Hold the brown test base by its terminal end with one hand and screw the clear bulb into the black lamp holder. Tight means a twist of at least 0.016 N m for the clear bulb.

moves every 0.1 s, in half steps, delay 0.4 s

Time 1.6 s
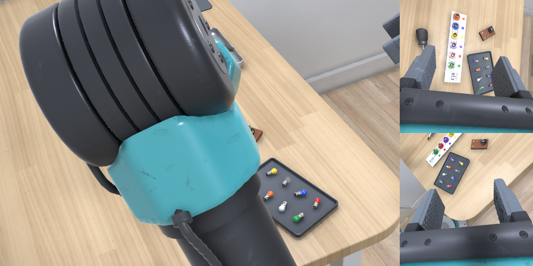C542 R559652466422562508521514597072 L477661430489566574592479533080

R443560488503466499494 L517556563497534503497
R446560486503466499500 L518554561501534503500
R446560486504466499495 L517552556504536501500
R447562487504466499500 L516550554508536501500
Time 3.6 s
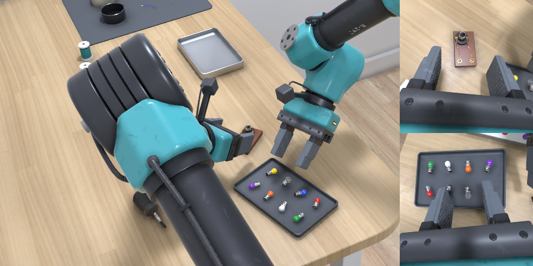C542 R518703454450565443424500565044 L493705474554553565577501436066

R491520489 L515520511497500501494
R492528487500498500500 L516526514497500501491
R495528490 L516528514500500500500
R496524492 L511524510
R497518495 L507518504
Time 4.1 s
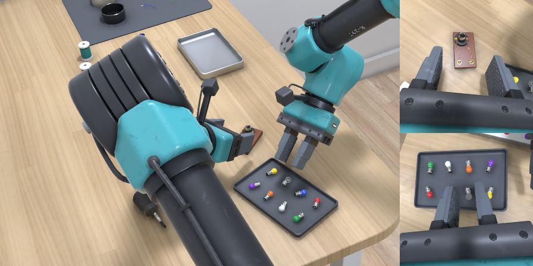C542 R517705453451566443424500565021 L494706475554552566577500436063

R499510497 L503510503
R500504500 L499504502
L500502500
hold
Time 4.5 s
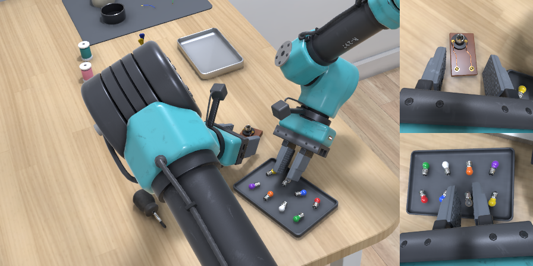C542 R516711450452566442423500564020 L498712478554553565577500436054

hold
R498500499500500500489 L500500500500500500480
hold
R500500500
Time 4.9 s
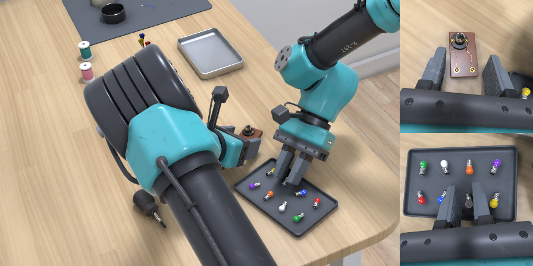C542 R516712450452566442423500564020 L498713478554553565577500436054

R502500501500500500497
hold
L500500500500500500492
hold
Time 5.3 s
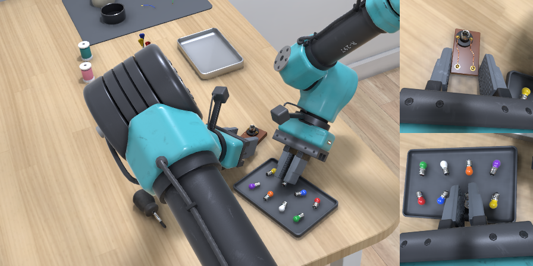C542 R516712450452566442423500564010 L498713478554553565577500436040

hold
R499486502502498501500
R499474502505494504500
R499472504513486506500
R498474506518480510500
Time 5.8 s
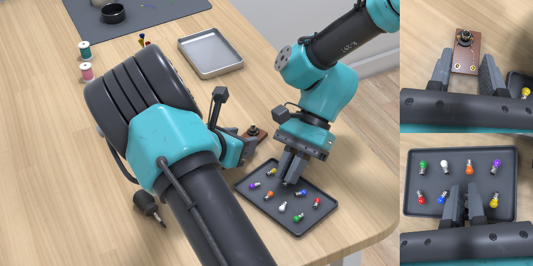C542 R516712450452566442423500564010 L498713478554553565577500436039

R497476508520476511500
R499478510523474512500
R496482511523474512500
R498486514523474512500
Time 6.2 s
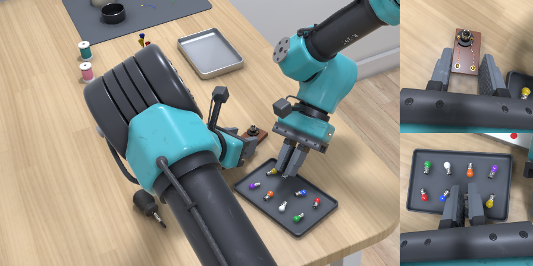C542 R516707451454568443419493558010 L498713478554553565577500436039

R497490516523476512500
R497490516523474514500
R497492516523474512500
R496494518523476512500
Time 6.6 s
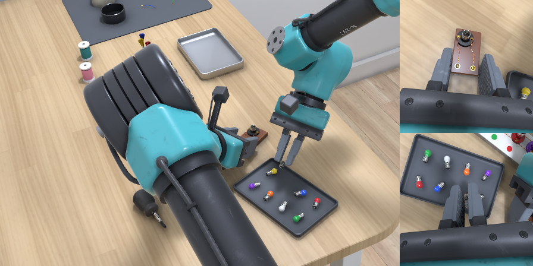C542 R515702453458573447411477539010 L498713478554553565577500436039

R496494518523474512500
R496496518523474512500
R494498519523476512500
R495498522523476512500
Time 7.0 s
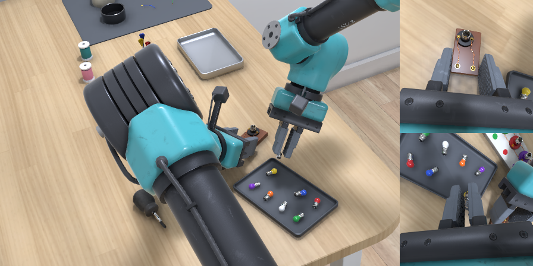C542 R514701457461579453408463515010 L498713478554553565577500436039

R496498520523474512500
R496500520523474512500
R493500521523474514500
R494500523523474514500
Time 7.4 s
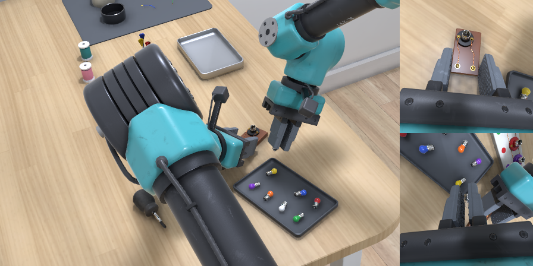C542 R513700461462583460412454490010 L498713478554553565577500436039

R495500522523474512500
R495502522523476512500
R495502522523476512500
R494502523523474512500
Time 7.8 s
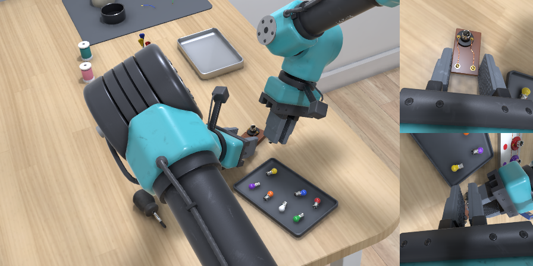C542 R512699466460586467421450464010 L498713478554553565577500436039

R492502523523474512500
R494502523523474512500
R494502523523474512500
R494504523523476514500
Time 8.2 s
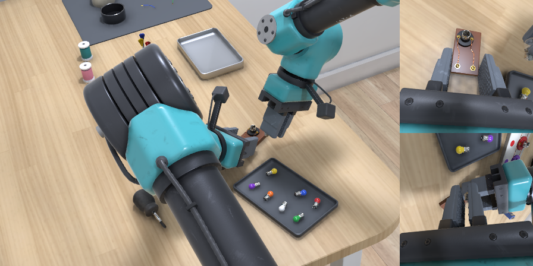C542 R511700471458587475435452441010 L498713478554553565577500436039

R492504523525474514500
R493504521523474512500
R493504521523476512500
R494506523523476512500
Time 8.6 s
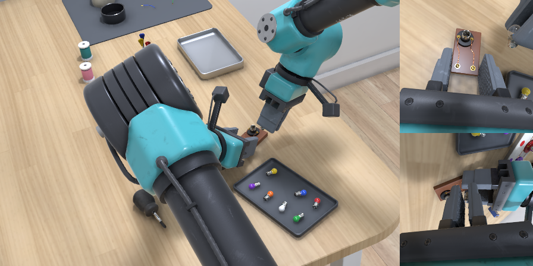C542 R510700476455587482453459421010 L498713478554553565577500436039

R494506523523474512500
R493508521523474514500
R494510519523474514500
R494512517523476512500
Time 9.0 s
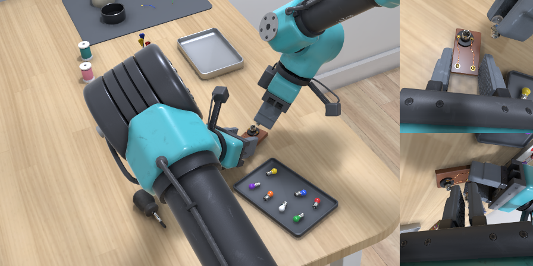C542 R508701481449585488473471408010 L498713478554553565577500436039

R495512515522478511500
R496514513518480510500
R497514508513486506500
R497514503507492504500
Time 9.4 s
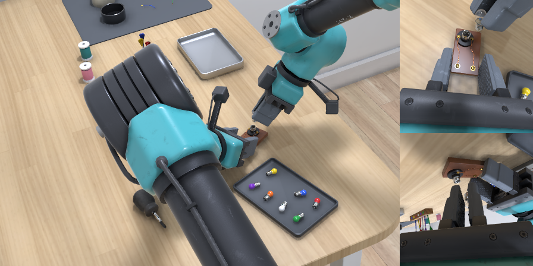C542 R507703485443582492495487401010 L498713478554553565577500436039

R499510502
hold
hold
hold
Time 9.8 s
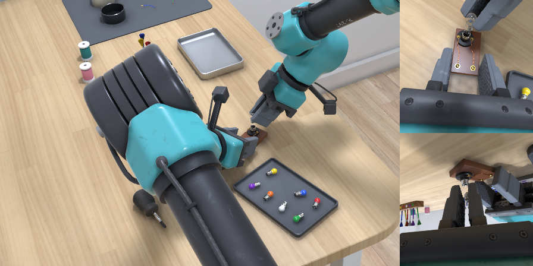C542 R506706488439579494508499400010 L498713478554553565577500436039

R500502500
R500504500
R500506500
R500508500
R500508500
R500506500
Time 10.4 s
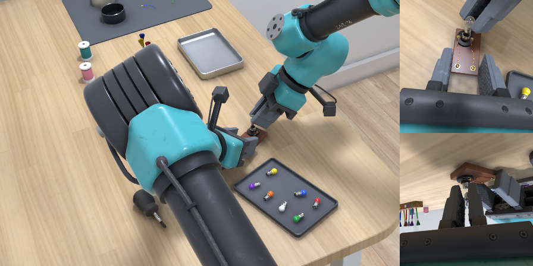C542 R506707488438579494509500400010 L498713478554553565577500436039

R500506500
R500506500
hold
hold
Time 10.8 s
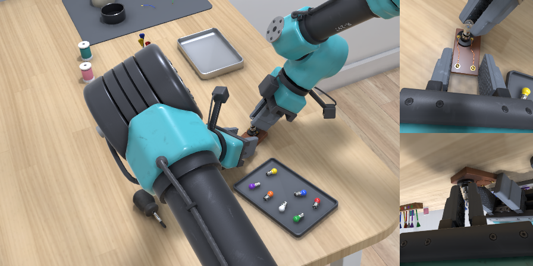C542 R506709488438579494509500400010 L498713478554553565577500436039

R500500500500500500511
hold
hold
hold
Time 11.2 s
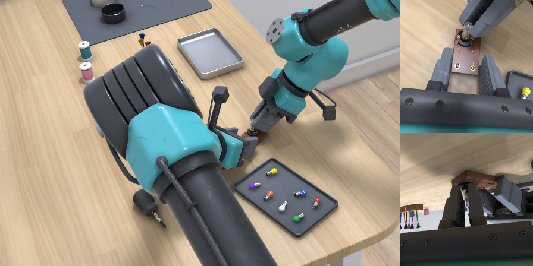C542 R506710488438579494509500400010 L498713478554553565577500436039

R500500500501500498500
R500498500500500487500
R498496499502498475500
R496494501505490472500
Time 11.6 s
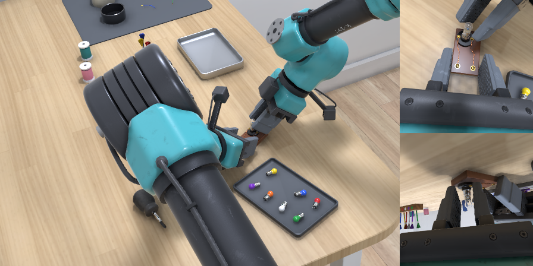C542 R506710488438579494509500400021 L498713478554553565577500436039

R496496501505480472500
R496496501506476470500
R496496501507476471500
R496496501509478473500
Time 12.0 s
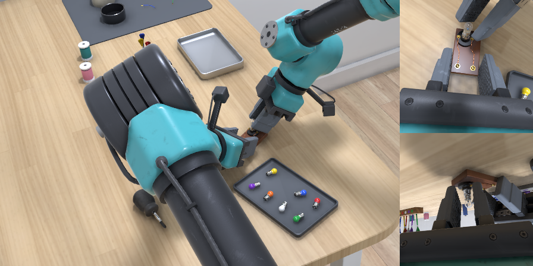C542 R506709488446584494510499400021 L498713478554553565577500436039

R494498500509478472500
R494498500511476472500
R494498500511476474500
R496500499513476475500
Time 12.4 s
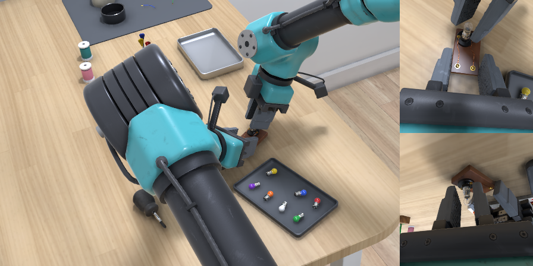C542 R505708488467594491526500403021 L498713478554553565577500436039

R496500499514474477500
R497498497509456486500
R498500499504434495500
R500500500500416500500
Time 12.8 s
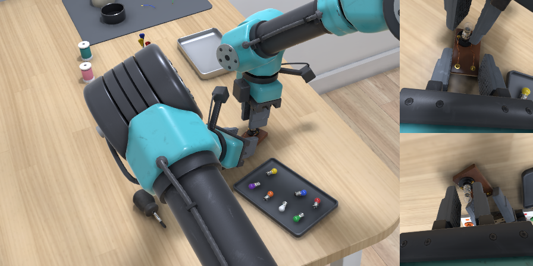C542 R504708488488599494543500410021 L498713478554553565577500436039

R500502500500404500500
R500500500500400500500
R500500500500400500500
R500500500500400500500
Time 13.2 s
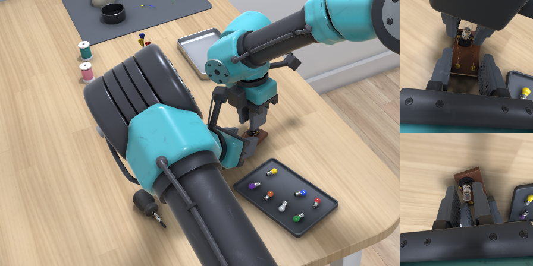C542 R504708488500600500571500430021 L498713478554553565577500436039

R500500500500400500500
R500500500499406502500
R500500500499420502500
R500500500500446500500
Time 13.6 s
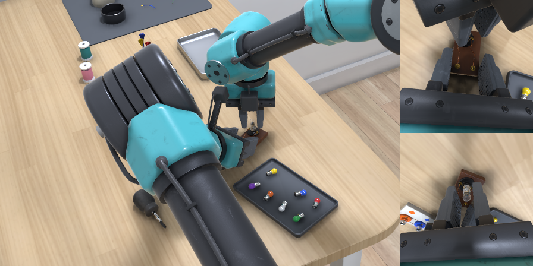C542 R503708488500600500600500497021 L498713478554553565577500436039

R500500500500478500500
hold
hold
R501500498500500500496
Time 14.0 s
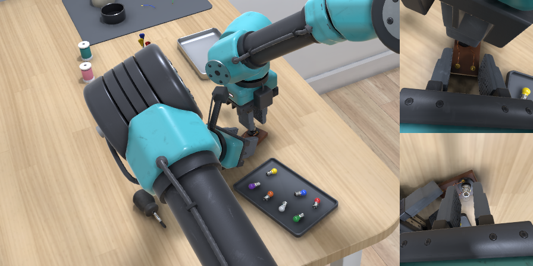C542 R504708488500600500578500562021 L498713478554553565577500436039

R501500498500500500488
hold
hold
R500500500500500500497
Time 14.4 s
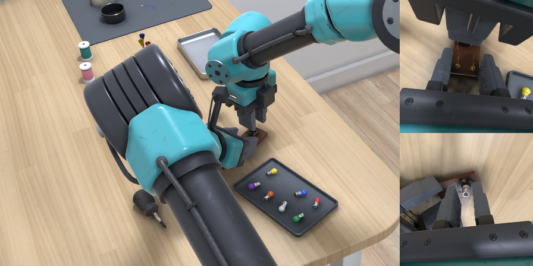C542 R504708488500600500572500570021 L498713478554553565577500436039

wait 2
R500500500500506500500
R500500500500536500500
R500500500500568500500
R500500500500588500500
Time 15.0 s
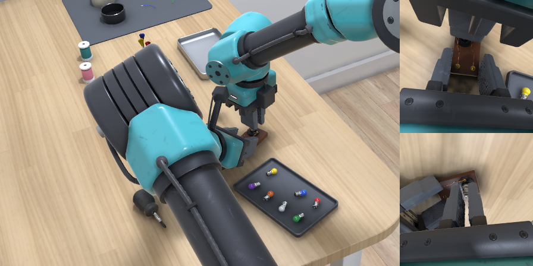C542 R504708488500600500572500570010 L498713478554553565577500436039

R500500500500598500500
R500500500500604500500
R500500500500606500500
R500500500500604500500
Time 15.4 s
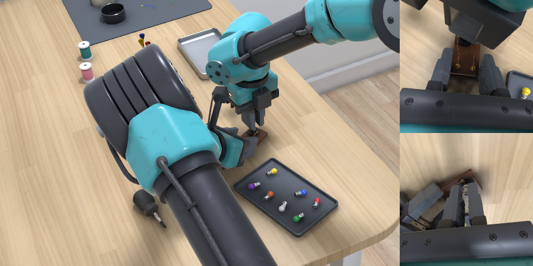C542 R504708488500600500591500541010 L498713478554553565577500436039

R500500500500604500500
R500500500500602500500
R500500500500602500500
R500500500500604500500
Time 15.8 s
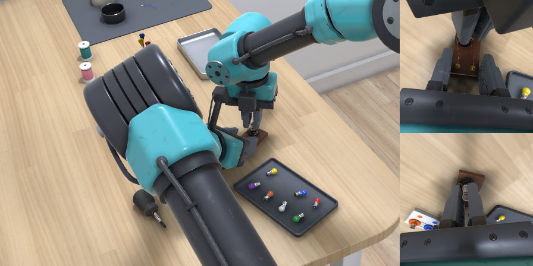C542 R504708488500600500593500463010 L498713478554553565577500436039

R500500500500602500500
R500500500500604500500
R500500500500604500500
R500500500500602500500
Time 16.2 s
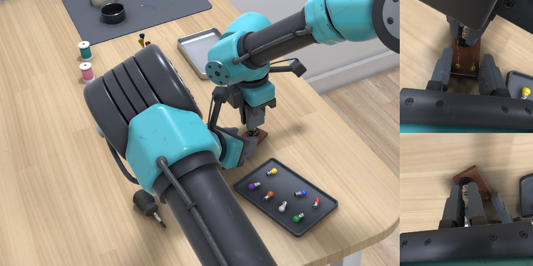C542 R504708488500600500540500408010 L498713478554553565577500436039

R500500500500606500500
R500500500500604500500
R500500500500602500500
R500500500500598500500
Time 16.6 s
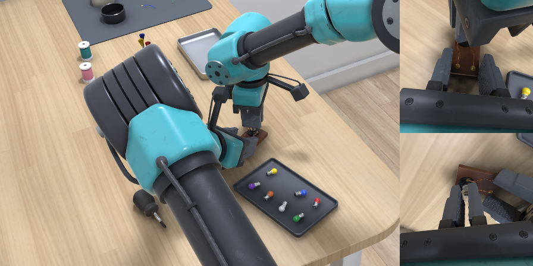C542 R504708488500600500463500407010 L498713478554553565577500436039

R500500500500594500500
R500500500500578500507
R500500500500542500500
hold
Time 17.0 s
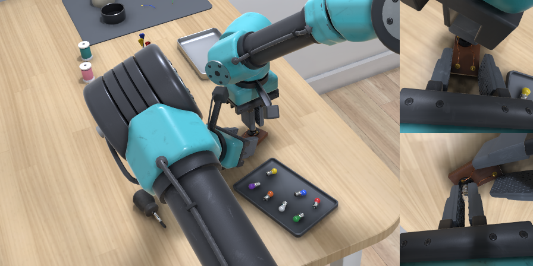C542 R504708488500600500408500461010 L498713478554553565577500436039

hold
R500500500500490500500
R500500500500458500500
R500500500500428500500
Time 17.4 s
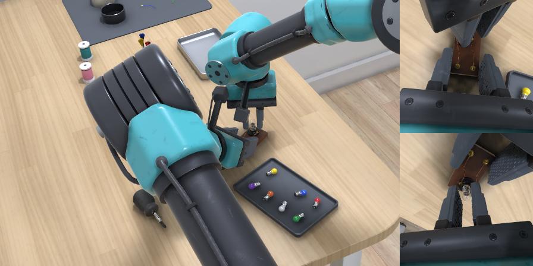C542 R504708488500600500400500505017 L498713478554553565577500436039

R500500500500410500500
R500500500500398500500
R500500500500396500500
R500500500500398500500
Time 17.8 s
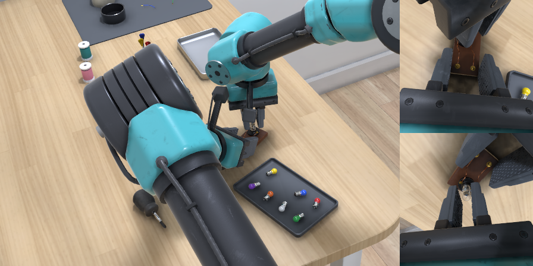C542 R504708488500600500401500483017 L498713478554553565577500436039

R500500500500396500500
R500500500500396500500
R500500500500398500500
R500500500500396500500
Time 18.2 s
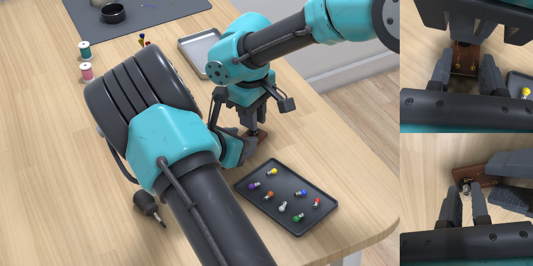C542 R504708488500600500440500420017 L498713478554553565577500436039

R500500500500398500500
R500500500500396500500
R500500500500396500500
R500500500500398500500
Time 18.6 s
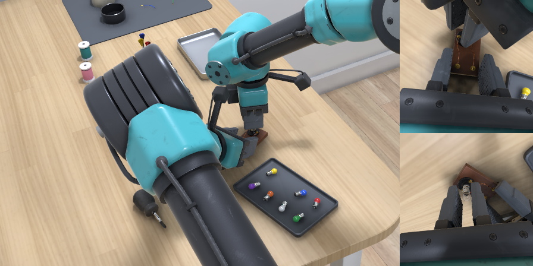C542 R504708488500600500515500401017 L498713478554553565577500436039

R500500500500396500500
R500500500500396500500
R500500500500396500500
R500500500500398500500
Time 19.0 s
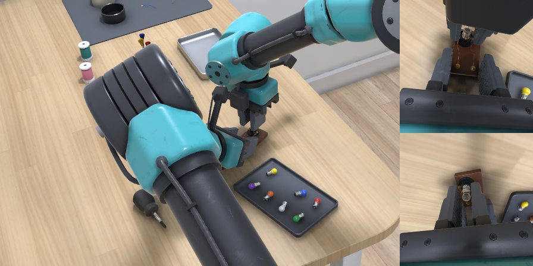C542 R504708488500600500581500441017 L498713478554553565577500436039

R500500500500400500500
R500500500500408500500
R500500500500430500500
R500500500500466500500
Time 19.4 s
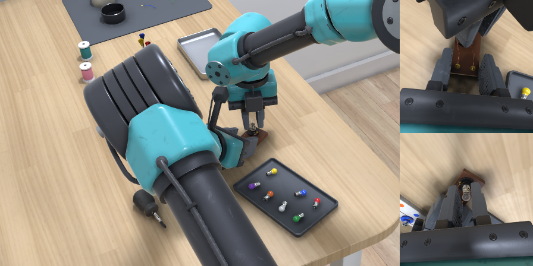C542 R504708488500600500599500517017 L498713478554553565577500436039

hold
hold
R500500500500502500492
hold
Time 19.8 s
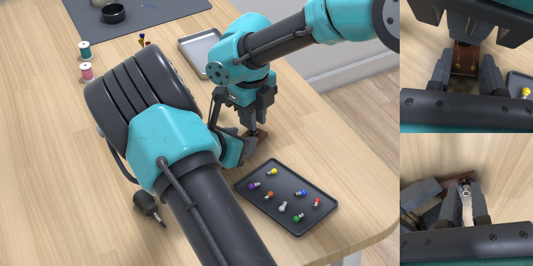C542 R504708488500600500572500569017 L498713478554553565577500436039

hold
R500500500500500500497
hold
hold
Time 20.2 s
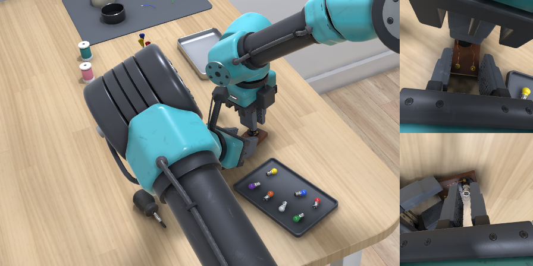C542 R504708488500600500572500570011 L498713478554553565577500436039

R500500500500504500500
R500500500500532500500
R500500500500564500500
R500500500500588500500
R500500500500598500500
R500500500500600500500
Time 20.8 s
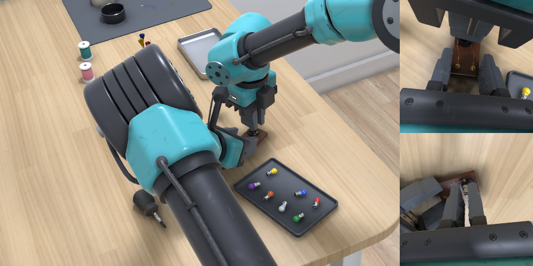C542 R504708488500600501575500566010 L498713478554553565577500436039

R500500500500606500500
R500500500500604500500
R500500500500602500500
R500500500500602500500
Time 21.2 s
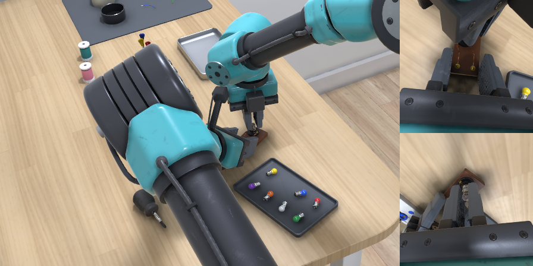C542 R504708488500600500600500505010 L498713478554553565577500436039

R500500500500604500500
R500500500500602500500
R500500500500602500500
R500500500500602500500
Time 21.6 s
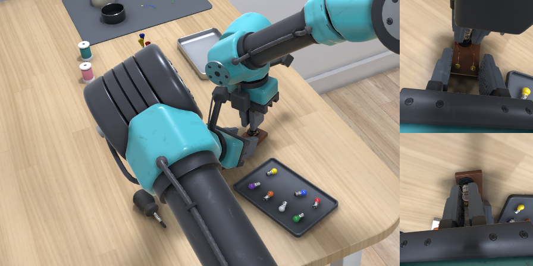C542 R504708488500600500573500432010 L498713478554553565577500436039

R500500500500604500500
R500500500500604500500
R500500500501606498500
R500500500501602498500
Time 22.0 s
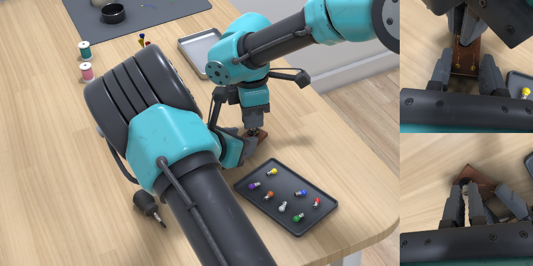C542 R504708488500600500503500400010 L498713478554553565577500436039

R500500500500604500500
R500500500500602500500
R500500500500594500500
R500500500500578500507
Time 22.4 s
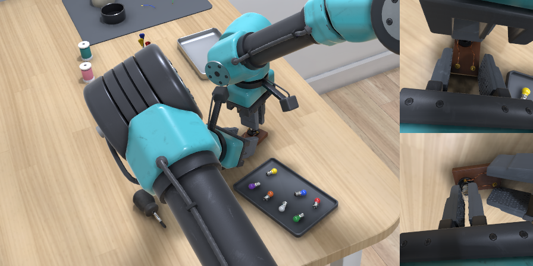C542 R504708488500600500431500427010 L498713478554553565577500436039

R500500500500544500500
hold
hold
R500500500500492500500
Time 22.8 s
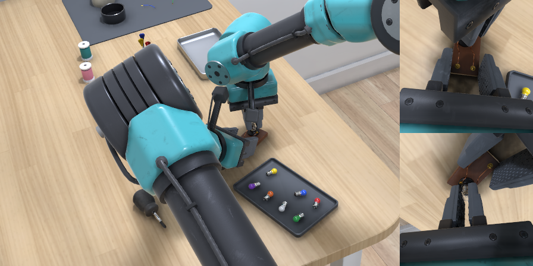C542 R504708488500600500400500492010 L498713478554553565577500436039

R500500500500462500500
R500500500500430500500
R500500500500410500500
R500500500500398500500
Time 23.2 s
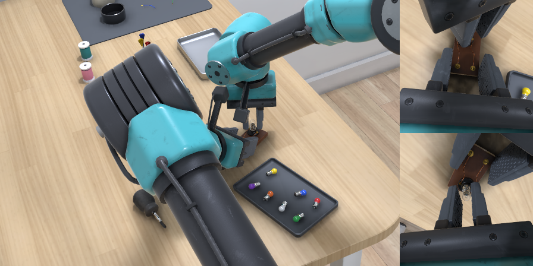C542 R504708488500600500400500504017 L498713478554553565577500436039

R500500500500398500500
R500500500500396500500
R500500500500396500500
R500500500500394500500
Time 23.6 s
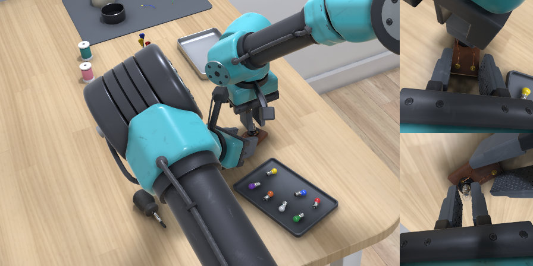C542 R504708488500600500413500451017 L498713478554553565577500436039

R500500500500396500500
R500500500500396500500
R500500500500396500500
R500500500498396499500
